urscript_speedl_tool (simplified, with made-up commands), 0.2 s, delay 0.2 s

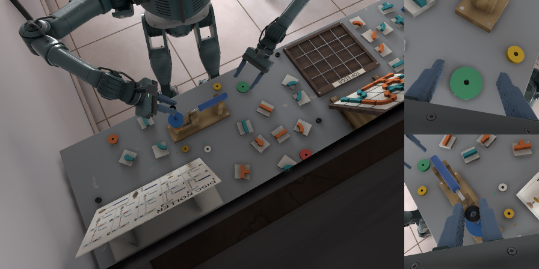R -116 761 369, 70 71 3, 4 0 -100, 20. L 150 928 566, -48 70 -52, -74 -1 68, 72. Base. Camera 981, -2 94 34, 100 2 0

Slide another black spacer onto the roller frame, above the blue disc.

right: speedl(in_tool([-0.003, -0.001, 0.002, 0.00, 0.00, 0.00]), a=5)
right: rq_move(231)
left: speedl(in_tool([0.000, 0.000, 0.000, 0.00, 0.00, 0.00]), a=5)
left: rq_move(88)
set_base([0.000, 0.000, 0.00])
